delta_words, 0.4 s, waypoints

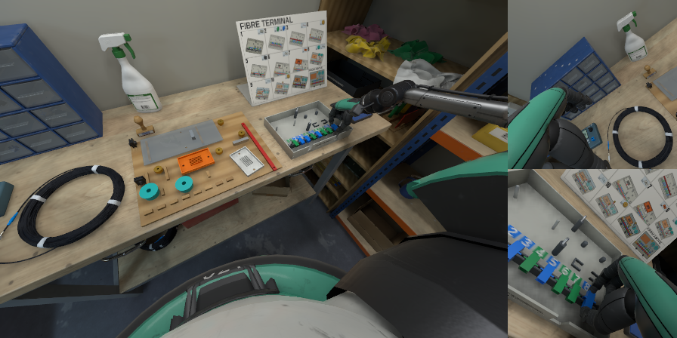R 318 430 505, 5 100 6, -46 -3 89, 10, tips 15 30 124, 15 64 125, 7 45 63, -10 42 56, -22 42 51. L -462 62 133, 1 100 0, 45 0 -89, 96, tips 15 12 123, 21 -106 124, 4 -106 125, -13 -107 122, -28 -104 102. Base. Head -18 52. Camera 1364, 1 82 57, 100 -2 0

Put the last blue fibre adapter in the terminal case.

R right 1 down 4 tipnear 3 tipleft 5 close 10t501514495i502485495m500500500r500500500l500500500 L right 0 B500500500
